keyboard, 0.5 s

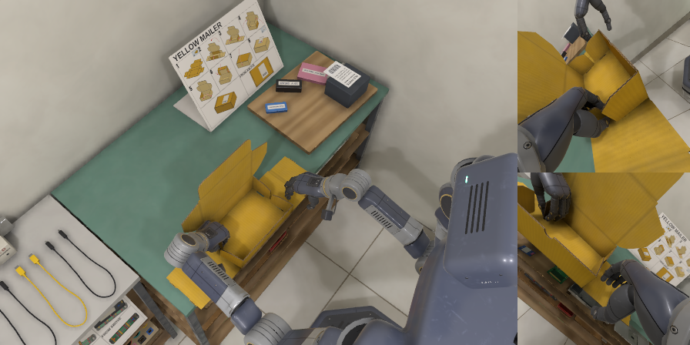R 125 1205 650, -12 99 7, -87 -14 48, 53, tips 15 13 125, 21 81 125, 4 81 125, -12 82 122, -28 84 109. L -125 1242 515, -6 100 7, -61 2 -79, 0, tips 16 -46 122, 21 -60 124, 4 -60 125, -12 -60 121, -28 -60 109. Base. Camera 2039, 0 85 53, 100 0 0

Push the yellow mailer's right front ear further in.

R> d68 f2 s44 k2 q16 l8 L> d1 r1 s1
